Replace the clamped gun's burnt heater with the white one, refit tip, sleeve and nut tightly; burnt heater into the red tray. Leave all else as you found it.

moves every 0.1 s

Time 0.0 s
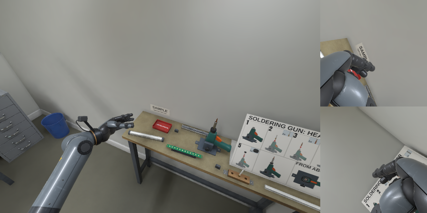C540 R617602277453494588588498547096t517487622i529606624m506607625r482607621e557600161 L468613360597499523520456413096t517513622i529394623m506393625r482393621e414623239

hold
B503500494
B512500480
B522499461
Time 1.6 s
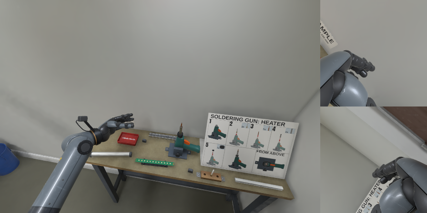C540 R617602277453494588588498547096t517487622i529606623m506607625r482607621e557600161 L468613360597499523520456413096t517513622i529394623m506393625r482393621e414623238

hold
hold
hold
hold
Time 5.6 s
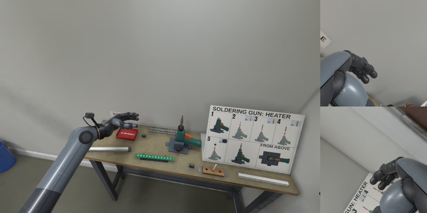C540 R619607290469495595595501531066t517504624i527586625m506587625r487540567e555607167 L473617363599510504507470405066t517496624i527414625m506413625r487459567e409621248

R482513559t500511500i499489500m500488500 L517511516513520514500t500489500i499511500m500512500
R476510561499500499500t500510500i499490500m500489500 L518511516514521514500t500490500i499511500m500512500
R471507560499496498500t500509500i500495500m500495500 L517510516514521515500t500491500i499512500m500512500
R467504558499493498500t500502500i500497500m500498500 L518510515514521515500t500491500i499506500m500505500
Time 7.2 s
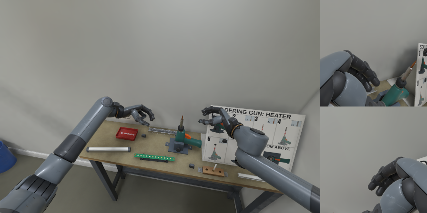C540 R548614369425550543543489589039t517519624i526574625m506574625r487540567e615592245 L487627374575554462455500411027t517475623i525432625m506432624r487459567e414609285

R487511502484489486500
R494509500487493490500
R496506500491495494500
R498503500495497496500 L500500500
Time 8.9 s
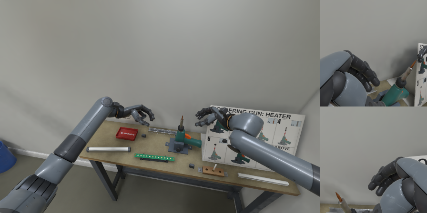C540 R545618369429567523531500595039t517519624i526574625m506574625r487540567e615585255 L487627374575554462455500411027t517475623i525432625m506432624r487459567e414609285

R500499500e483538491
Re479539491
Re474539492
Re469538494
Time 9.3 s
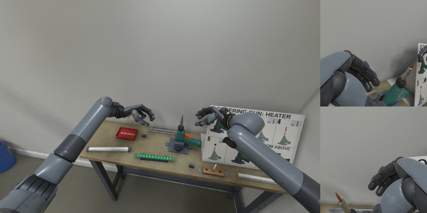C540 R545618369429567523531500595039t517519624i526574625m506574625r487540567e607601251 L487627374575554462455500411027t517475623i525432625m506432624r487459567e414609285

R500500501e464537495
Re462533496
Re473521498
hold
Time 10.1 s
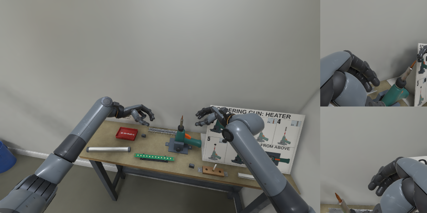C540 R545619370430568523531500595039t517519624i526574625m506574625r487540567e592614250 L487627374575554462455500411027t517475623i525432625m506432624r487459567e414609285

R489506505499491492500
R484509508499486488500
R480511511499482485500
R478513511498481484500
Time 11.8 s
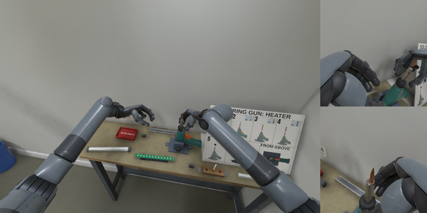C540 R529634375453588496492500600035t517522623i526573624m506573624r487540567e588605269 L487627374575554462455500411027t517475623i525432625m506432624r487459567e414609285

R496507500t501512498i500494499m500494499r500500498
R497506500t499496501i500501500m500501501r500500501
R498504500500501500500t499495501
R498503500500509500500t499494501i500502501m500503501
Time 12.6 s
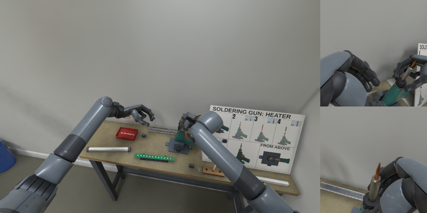C540 R527637375455588515533501594033t517522624i526572625m506571625r487540566e579614263 L487627374575554462454500411027t517475623i525432625m506432624r487459567e414609285

R498499497501543499500e465512498
R496500497500543499500e475499512
R496500498500543500500e484487525
R497500499500543500500e483479533
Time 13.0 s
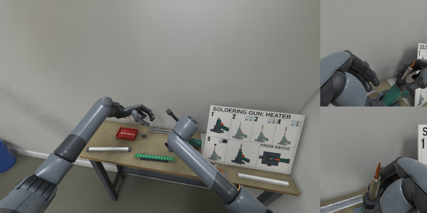C540 R527637374473588539583501556033t517522624i526572625m506571625r487540566e568615267 L487627374575554462455500411027t517475623i525432625m506432624r487459567e414609285

R498499499500541499500e471480531
R498499499500534499500
R497499499500525499500t500503500i500496500m500497500
R499499500500516500500t500505500i499494500m500495500
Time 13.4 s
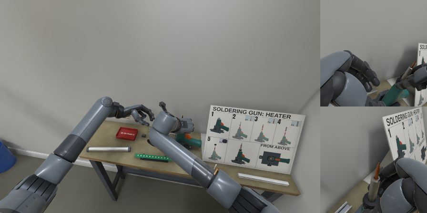C540 R527637374496588548600500509031t517523624i526571625m506570625r487540566e556609277 L487627374575554462455500411027t517475623i525432625m506432624r487459567e414609285

R500500500499510500500t500505500i499494500m500495500
R500500500499505500500t500505500i500499500m500495500
Rt501506499i500496499m500498499
R500500500500494500500t502518495i499489497m500493497r500500498
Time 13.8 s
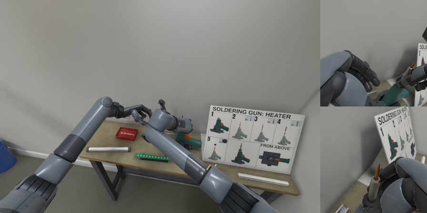C540 R526637374500588547600500500025t517526624i525568625m506567625r487540566e552607278 L487627374575554462455500411027t517475623i525432625m506432624r487459567e414609285

R502500500500485500500t503528490i499484495m500488494r500500497
R503500500500474500500m500487495r500500497e536510488
R504500501500466500500t503528490i499483495m500486495r500500497e549506487
R503499501501463500500t502531487i499482494m500486495r500500497e552501486
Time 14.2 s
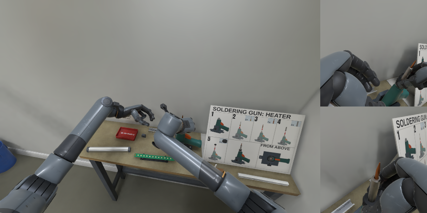C540 R527637374484588544594500534021t520527624i525566625m506564623r487540563e566610274 L487627374575554462455500411027t517475623i525432625m506432624r487459567e414609285

R502499501501462500500t500532487m500488496r500500497
R501499502500462500500t498532487r500500497
R501499502500462501500e540490490 L499500500
R501500502500462501500t500529489i499484495r500501498
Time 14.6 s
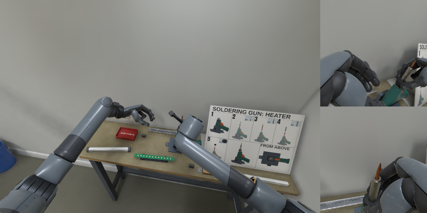C540 R527637374464588529562500578021t516528623i525566625m506566624r487540559e584608269 L487627374575554462455500411027t517475623i525432625m506432624r487459567e414609285

R501501502500462500500t502527490m500487495r500501498
R501501503500462500500t503525491i499485495
R501501503499463501500t503524491m500487495r500501499
R501501503500470501500t503524492i499486496m500488496
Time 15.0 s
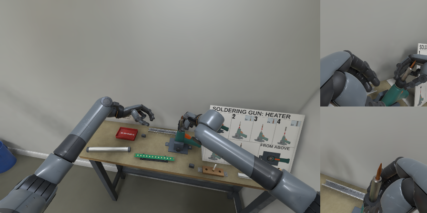C540 R527637375454589505511500599022t516528623i525566625m506566624r487542557e595598271 L487627374575554462455500411027t517475623i525432625m506432624r487459567e414609285

R500501502500479501500t503525491r500501499
R500500501500489500500t504529489i499484495m500486495
Rt503526491i499485496m500487496
R501500500t503522493i499488496m500490496
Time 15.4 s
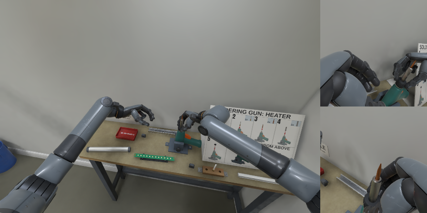C540 R527637375454589496491500600022t516528623i525566625m506566624r486542556e597593273 L487627374575554462455500411027t517475623i525432625m506432624r487459567e414609285

hold
Rt502517495i499490497m500492497 L501500500
R500501500500501501500t500506499i500497500m500497500 L501500500
R500501500500503501500t500499500i500501500m500500501
R500501499500510500500t500499500i500501500m500501500
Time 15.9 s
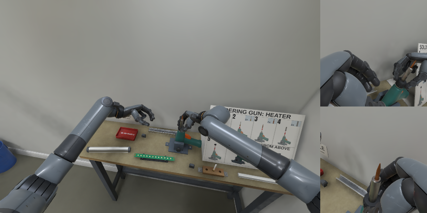C540 R527637375453588497492500600024t516527624i525567625m506567625r486542556e597593273 L487627374575554462455500411027t517475623i525432625m506432624r487459567e414609285

R500502498500519499500t500499500i500502500m500502500e496513492
R499502497499529500500t500498500i500502500m500502500
R498500497500538500500t500496500i500505500m500505500r500499502
R498499497501542500500i500503500r500499505
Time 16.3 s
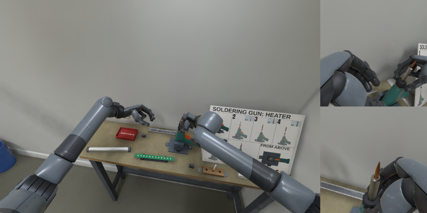C540 R527638374456589515533501594030t516524624i526570625m506570625r487542557e592602269 L487627374575554462454500411027t517475623i525432625m506432624r487459567e414609285

R497498497501543500500t501498500i500501499m500502500r500499505e464523502
R497499498501543500500t501500500m500499500r500499506
R496499499501543499500r500499505
R496499499500543499500r500499504e450502518
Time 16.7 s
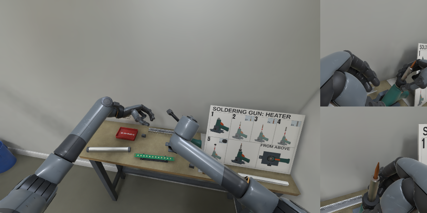C540 R527637374473588539582500557033t517522624i526571624m506571625r487540564e575610271 L487627374575554462455500411027t517475623i525432625m506432624r487459567e414609285

R496499499500542500500e449495520
R497499499501534499500r500500501e456492517
R497499499500525499500t500503500i500498500m500497500r500500501
R498499499500517499500t500505500i500496500m500495500
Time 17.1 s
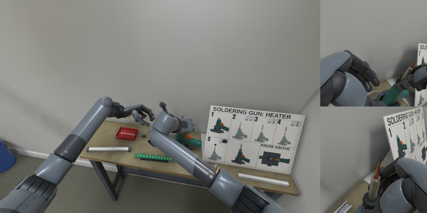C540 R527637374495588547600500510031t517523624i526571624m506570625r487540566e558608277 L487627374575554462455500411027t517475623i525432625m506432624r487459567e414609285

R499499500500510499500t500505500i500496500m500495500
R500499500500505500500t500504500i500498500m500495500
Rt501503499m500498499
R501500500500492500500t502509498i500496499m500496498r500500498
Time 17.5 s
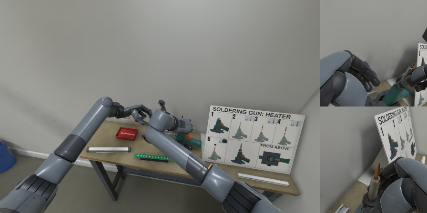C540 R526637374500588547600500500026t516526624i525569625m506567625r487540567e553606279 L487627374575554462455500411027t517475623i525432625m506432624r487459567e414609285

R502500500500481500500t502514496i499493498m500493497r500500497
R503499501500469500500t501511498i500495499m500494498r500500497
R504499501500460500500t501512497i500494499m500493498r500500497e552507483
R504499501500456500500t501514497r500500497e556501482
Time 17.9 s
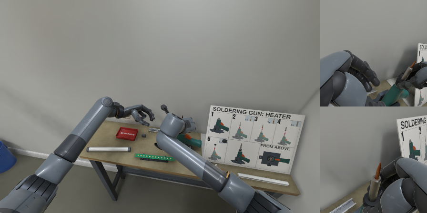C540 R527637374485588544594500533023t517527623i525567624m506566624r487540564e569610273 L487627374575554462455500411027t517475623i525432625m506432624r487459567e414609285

R503500502500455501500t501516495i499493498m500492497r500500497e552494484
R503500502500455501500r500500497
R502500503500455501500t501516495r500500497
R501500503500455500500r500501497e536473502 L499500500
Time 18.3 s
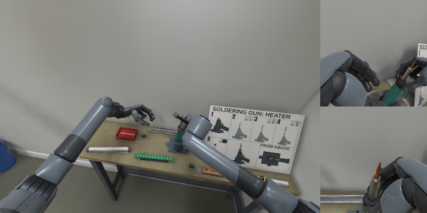C540 R527637375459589521546500589023t517528623i525567624m506566624r487540559e588605268 L487627374575554462455500411027t517475623i525432625m506432624r487459567e414609285

R500500503500457501500
R500500503500465501500
R500499502500475501500t501512497i500494499m500494498r500501499
R500499502500487501500t500504499i500498499m500498499r500500501
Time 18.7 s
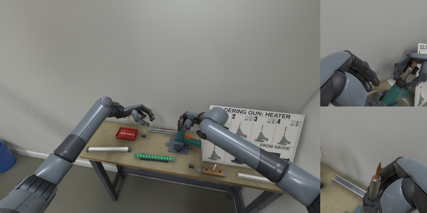C540 R527637375454589498495500600023t517528623i525567624m506566624r487541557e597593273 L487627374575554462455500411027t517475623i525432625m506432624r487459567e414609285

R499499501500498500500t500499500i500501500m500501500r500499501
R499500499500510500500i500502500
R499500498500519500500t500499500i500502500m500502500
R499500497500529500500t501499500i500503500m500502500
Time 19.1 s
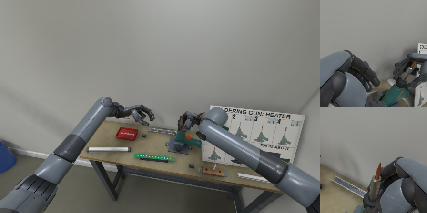C540 R527637375453588503506500600027t516525623i526569624m506568624r487540558e596596271 L487627374575554462455500411027t517475623i525432625m506432624r487459567e414609285

R499500497500538500500i500502500m500502500 L500500500
R499499497500543500500i500501500e472527495
R498499497501544500500i500499500
R497499498501543500500t500499500m500501500r500500503
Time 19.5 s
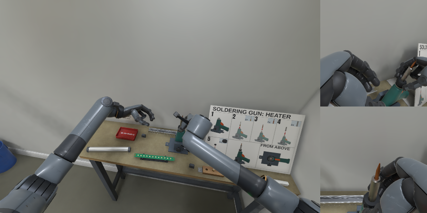C540 R527637374463588528561500579030t517525623i526571624m506570624r487540558e585607269 L487627374575554462454500411027t517475623i525432625m506432624r487459567e414609285

R497500498500543500500t500498500i500500501r500500505e454510513 L500500500
R497500499500544499500i500501500r500500505
R497500499501542499500r500500505
R497499499501534499500
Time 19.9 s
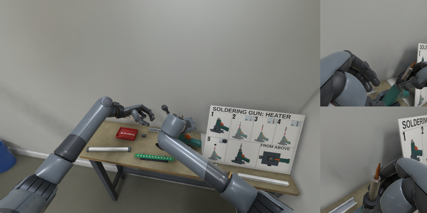C540 R527637374486588545596501529032t517523623i526571624m506571624r487540564e565610275 L487627374575554462455500411027t517475623i525432625m506432624r487459567e414609285

R498499499500526499500t500502500i500498500m500498500r500500503e467490514
R499499499500517499500t500504500i500497500m500495500
R500499500500510499500i500496500
R500500500500506500500t500503500i500501500m500495500
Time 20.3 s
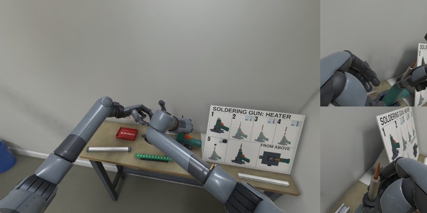C540 R526637374500588547600500502026t517525623i526569624m506568625r487540567e554606279 L487627374575554462455500411027t517475623i525432625m506432624r487459567e414609285

R500500500500502500500t500501500i500501500m500499500
R501500500500492500500t501508498i500497499m500497498r500500498
R502500500500481500500t501511498i500494499m500495498r500500497
R503500501500469500500t500506499i500497500m500497499r500500497
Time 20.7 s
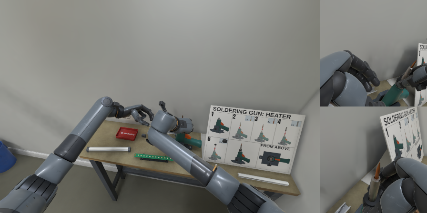C540 R527637374494588547599500513024t517527623i525568624m506567624r487540565e559608277 L487627374575554462455500411027t517475623i525432625m506432624r487459567e414609285

R504500501500460500500t500506499i500497500m500496499r500500497e553506482
R504500501500456500500t501508498r500500497e556500482
R503500502500455500500t501511497i500496499m500495498r500500497e552494483
R503500502500455501500t501512497i500495499m500494498r500500497
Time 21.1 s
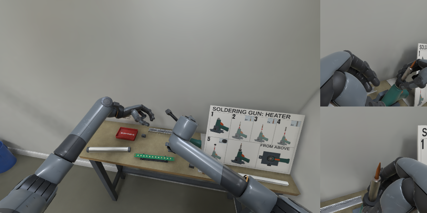C540 R527637374469589534573499569024t518527623i525568624m506566624r487540561e580609270 L487627374575554462455500411027t517475623i525432625m506432624r487459567e414609285

R502500503500455501500t500514496i500494498r500500497
R501500503499455500500m500493498
R500500504499456500500r500501498e529466511 L499500500
R500500504500464501500e520467514
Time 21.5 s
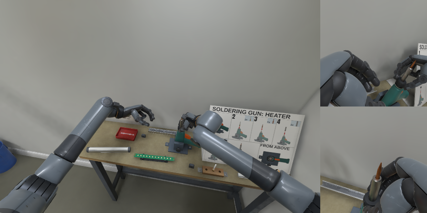C540 R527637375455589507515500599023t517528623i525568624m506567624r487541558e595598271 L487627374575554462455500411027t517475623i525432625m506432624r487459567e414609285

R500500503500475501500
R500500502500487501500r500501499
hold
hold
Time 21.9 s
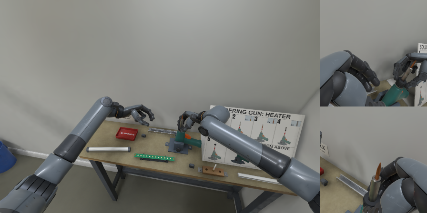C540 R527637375454588496491500600023t517528623i525567624m506566624r487542557e598592274 L487627374575554462455500411027t517475623i525432625m506432624r487459567e414609285

hold
Rt501507498i500497499m500497499
R499500500500503500500t500501500i500500501m500499500
R500500499500510500500t500499500i500501500m500501500 L501500500
R500500498500519500500t500499500i500502500m500502500 L501500500
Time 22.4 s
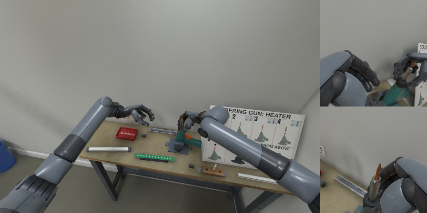C540 R527637375453588499498500600026t517526623i525568624m506567624r487542557e597593272 L487627374575554462455500411027t517475623i525432625m506432624r487459567e414609285

R499501497500529500500t500499500i500502500m500502500
R498500496500538500500
R498499497500542500500i500501500e471527495
R497499498501543500500i500499500
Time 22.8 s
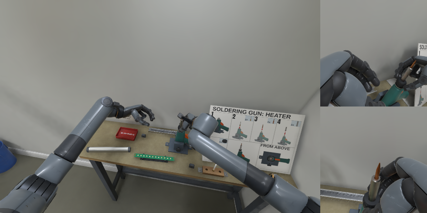C540 R527637374459588522547500588029t517525623i526570624m506569624r487542557e589605268 L487627374575554462454500411027t517475623i525432625m506432624r487459567e414609285

R497500498501543500500e460516509
R497501498500543500500t500499500m500501500r500499502
R497500498500543499500
R496500499500542499500
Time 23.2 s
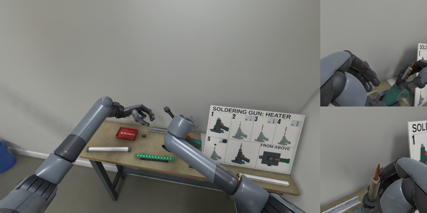C540 R527637374479588543590501543029t517524623i526569624m506570624r487541558e570610273 L487627374575554462455500411027t517475623i525432625m506432624r487459567e414609285

R496499499500534499500e456492517
R497499499500525499500t500502500i500499500m500498500r500499508e468490514
R499500499500516499500t500504500i500501500m500496500
R500500499500510500500m500496500
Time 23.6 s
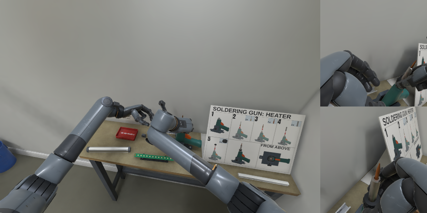C540 R526637374498588547600500505027t517525623i526569624m506569624r487540565e556606279 L487627374575554462455500411027t517475623i525432625m506432624r487459567e414609285

R500500500500506500500t500504500m500495500
R500500500500502500500t501503500i500499500m500499500
R501500500500492500500t501509498i500495499m500497498r500500498
R502500500500481500500t502515496i499492499m500493497r500500497
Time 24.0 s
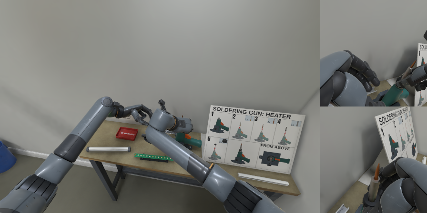C540 R527637374498588547600500504025t517527624i526569624m506567625r487540566e556607279 L487627374575554462455500411027t517475623i525432625m506432624r487459567e414609285

R503500501500469500500t502515496m500492497r500500497
R504500501500460500500t501516495i499492498m500491497r500500497e552506483
R504500501500456500500r500500497e556499482
R504500502500455500500r500500497e552493484
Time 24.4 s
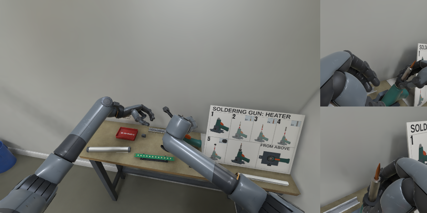C540 R527637374474588539583500555023t517528623i525567624m506566624r487540562e575609272 L487627374575554462455500411027t517475623i525432625m506432624r487459567e414609286

R503500503500455500500r500500497e547488487
R502500503500455500500
R502500503499455501500t501516496i500494499m500493498r500501498
R501501504499456501500 L499500500
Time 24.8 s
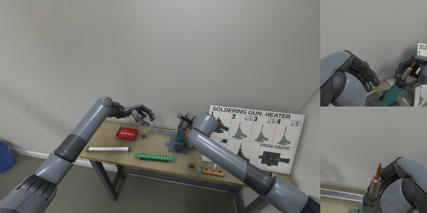C540 R527637375456589514531500595023t517528623i525567624m506566624r487540559e593601269 L487627374575554462455500411027t517475623i525432625m506432624r487459567e414609285

R500500503500464501500
R500500502500475501500t501512497i500495499m500494498r500501499e510474512
R499500502500488501500t500504499i500498499m500498499r500500499
R499500501500499500500t500499500i500501500m500501500r500499501
